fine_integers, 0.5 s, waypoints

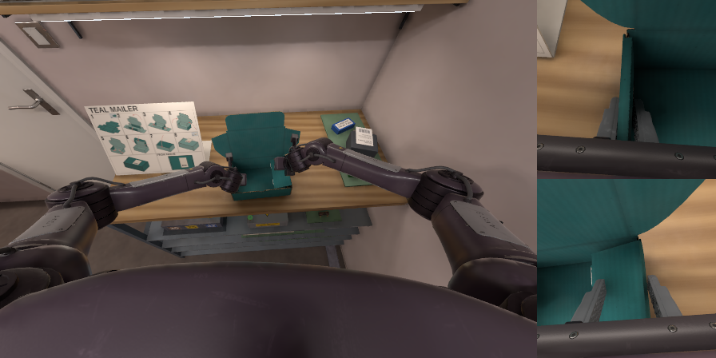R 593 -39 81, 49 19 -85, 15 -98 -13, 51. L 553 180 27, 54 18 -82, 13 -98 -13, 16. Base. Head 3 58. Camera 121 3 731, 53 2 -85, 4 -100 0
59285,-3943,8121,-28687,-1696,-7703,5138,55325,18034,2695,-28511,-1343,-8576,1581,0,0,0,440,10115

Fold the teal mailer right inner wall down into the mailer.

59435,-5007,4824,-30362,-2858,-9740,1587,55271,18288,1747,-28314,-1092,-8811,1382,-10,-12,-6,443,10115
